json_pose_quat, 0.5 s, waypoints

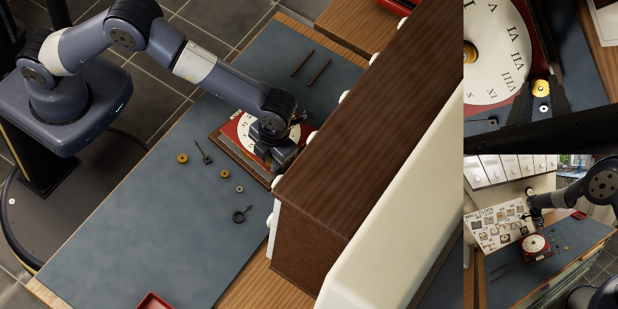R 620 133 82, 0 0 -100, 98 -20 0, 22. Base. Camera 991 -561 1478, -28 41 -87, 81 59 1
{"arm": {"position": [0.620, 0.133, 0.082], "rotation": [0.001, -0.776, -0.630, -0.001], "gripper": 0.022}, "base": [0.000, 0.000, 0.000]}

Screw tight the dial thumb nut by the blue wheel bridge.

{"arm": {"rotation": [0.000, -0.994, -0.112, -0.001], "gripper": 0.017}}
